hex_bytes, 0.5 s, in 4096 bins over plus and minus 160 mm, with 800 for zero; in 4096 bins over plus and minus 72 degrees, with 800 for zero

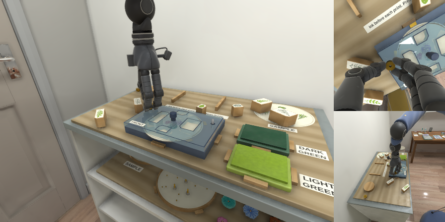R -67 205 501, 0 100 -1, 41 0 -91, 12, tips 0 -19 176, 15 17 177, -15 15 177. Camera 276, -2 43 90, 100 5 0

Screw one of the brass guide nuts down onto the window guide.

81980580D8047FFDA2FFF800800800800800800800800800
